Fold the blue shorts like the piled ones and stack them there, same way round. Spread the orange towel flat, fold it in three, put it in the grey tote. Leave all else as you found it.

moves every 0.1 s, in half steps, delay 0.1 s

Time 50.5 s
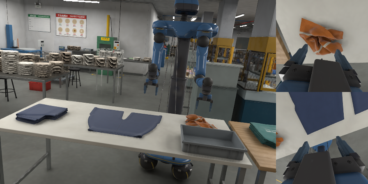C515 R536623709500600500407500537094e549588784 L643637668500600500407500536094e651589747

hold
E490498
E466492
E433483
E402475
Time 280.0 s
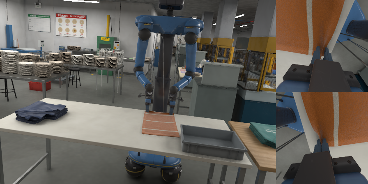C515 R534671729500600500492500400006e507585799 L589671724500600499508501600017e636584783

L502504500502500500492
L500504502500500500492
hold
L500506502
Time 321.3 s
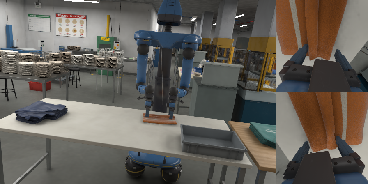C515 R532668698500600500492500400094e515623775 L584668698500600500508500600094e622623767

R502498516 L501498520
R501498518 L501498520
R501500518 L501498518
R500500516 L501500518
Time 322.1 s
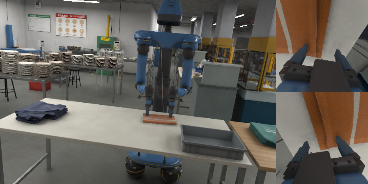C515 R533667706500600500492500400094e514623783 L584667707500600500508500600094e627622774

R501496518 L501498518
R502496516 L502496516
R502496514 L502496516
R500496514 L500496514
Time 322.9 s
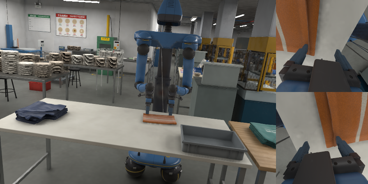C515 R533665712499600498492498400094e512622788 L584665713500600497508503600094e631621778

R500484502494500501500 L500484502
R500488502 L500488502496500501500
R500492502 L500492502
R500494500498500500500 L500496502
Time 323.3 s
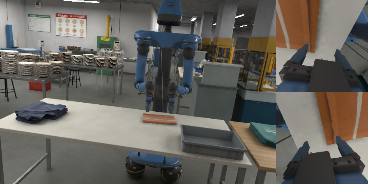C515 R533662712499600494492494401094e511622790 L585661714500600493508507599094e633621779

L500498500
hold
hold
B500500499
B499503493
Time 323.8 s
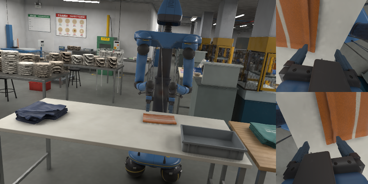C515 R533661712499600493492493401094e511622791 L585661714500600493508507599094e633621779

B497509483
B495516471
R504498501500500500500 B494522459
B492527448
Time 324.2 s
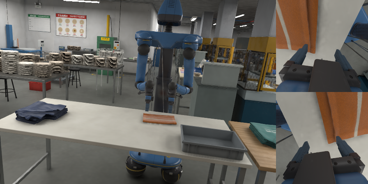C515 R533661715499600493487493401094e515622794 L584661714500600493513507599094e636621777

R502498501 B491532440
B490536434
B491538429
B490539426
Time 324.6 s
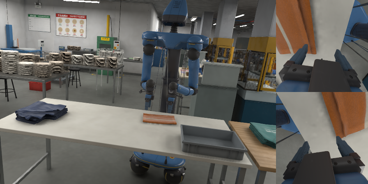C515 R534661724498600493470493405094e530622805 L584661714498600493530507595094e646621766

B490539425
B490538427
B491537430
B491534436
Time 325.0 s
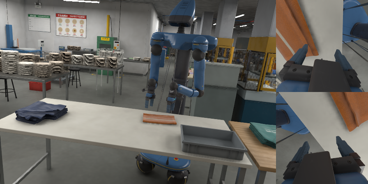C515 R538661737496600494446493416094e558622817 L584661714496600494554507584094e658621747

B492530443
B493524453
B495519463
B496513474
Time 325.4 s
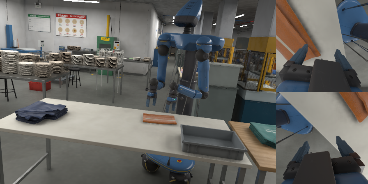C515 R543661743495600495434493425094e571622819 L584661713495600495566507575094e662621737

B498507486
hold
hold
hold
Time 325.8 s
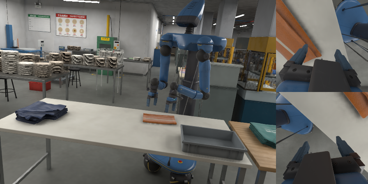C515 R544661745495600495431493428094e576622820 L584661713495600495569507572094e662621733

R500500500
hold
hold
E508498
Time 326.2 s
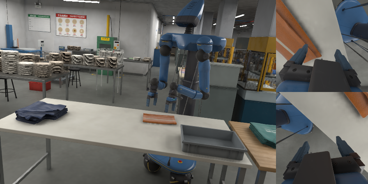C515 R543661745495600495431493428094e576622820 L584661714495600495569507572094e662621733

E532492
E565483
E595475
E612471
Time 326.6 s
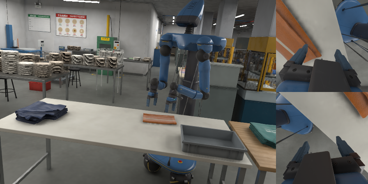C515 R544661745495600495431493428094e576622820 L584661714495600495569507572094e663621733

E609471
E587477
E553486
hold
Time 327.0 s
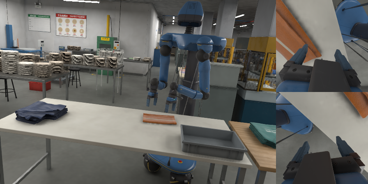C515 R544661745495600495431493428094e576622820 L584661714495600495569507572094e662621733

hold
hold
hold
hold
hold
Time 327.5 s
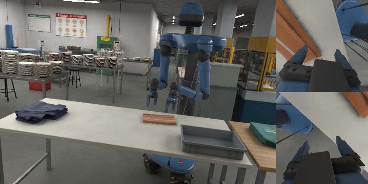C515 R544661745495600495431493428094e576622820 L584661714495600495569507572094e662621733

L500500500500498500468
L500500498500496500500
L500500498500492500500
L499498496500488500500
L501498496500484500500
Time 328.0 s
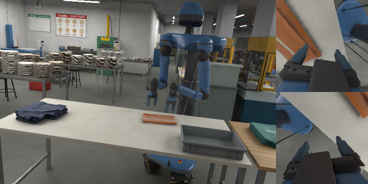C515 R544661745495600495431493428094e576622820 L584661713495600495567507574086e662621733

L501500494500480500500
L501500492502476500500
L499498492502472502500
L499498492500468502500
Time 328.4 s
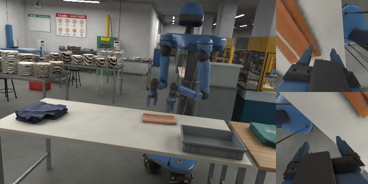C515 R544661745495600495431493428094e576622820 L584661712496600495555506583062e661621734

L500498490500466500500
L500500488500464500500
L498500488500464502500
L498498490502464502500
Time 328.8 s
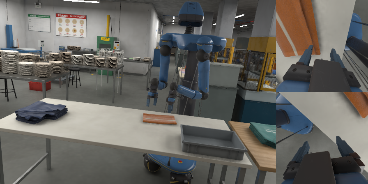C515 R544661745495600495431493428094e576622820 L584661710497600494531506595062e660621734

L500498490502464500500
L500500490500464500500
L500500490500464500500
L500498488502464502500
